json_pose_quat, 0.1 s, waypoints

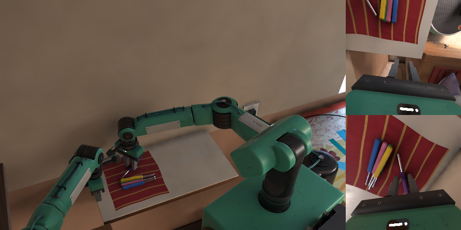R 677 53 23, 1 -1 -100, 94 33 1, 26. L 596 250 72, 0 -1 -100, -95 32 -1, 26. Camera -227 563 1184, 59 -48 -65, -63 -78 1
{"right": {"position": [0.677, 0.053, 0.023], "rotation": [0.006, 0.578, 0.816, 0.000], "gripper": 0.026}, "left": {"position": [0.596, 0.250, 0.072], "rotation": [0.001, 0.584, -0.812, 0.005], "gripper": 0.026}}

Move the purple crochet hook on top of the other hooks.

{"right": {"position": [0.677, 0.056, 0.017], "rotation": [0.011, 0.577, 0.817, 0.002], "gripper": 0.009}, "left": {"position": [0.596, 0.249, 0.072], "rotation": [0.003, 0.588, -0.809, 0.003]}}
